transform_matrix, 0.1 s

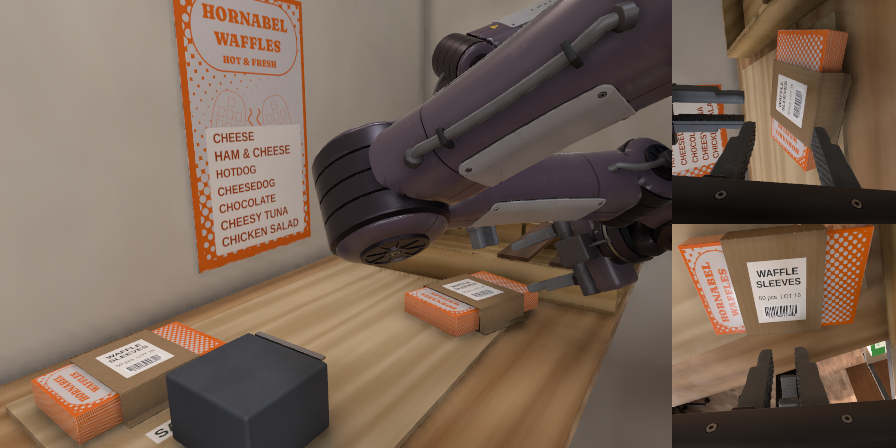R 439 -82 134, -34 6 -94, -18 -98 0, 19. L 358 -67 114, 85 -16 -50, -49 9 -87, 50. Base. Camera 85 544 324, 72 -65 -23, -67 -74 -3
right matrix: 0.923 -0.185 -0.338 0.439 -0.174 -0.983 0.062 -0.082 -0.344 0.001 -0.939 0.134; gripper: 0.019
left matrix: -0.182 -0.490 0.853 0.358 -0.983 0.093 -0.157 -0.067 -0.003 -0.867 -0.498 0.114; gripper: 0.050
base: 0.000 0.000 0.000

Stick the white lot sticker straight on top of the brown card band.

right matrix: 0.922 -0.185 -0.341 0.445 -0.175 -0.983 0.062 -0.083 -0.346 0.003 -0.938 0.160; gripper: 0.050
left matrix: -0.182 -0.490 0.852 0.358 -0.983 0.093 -0.156 -0.067 -0.003 -0.867 -0.499 0.114
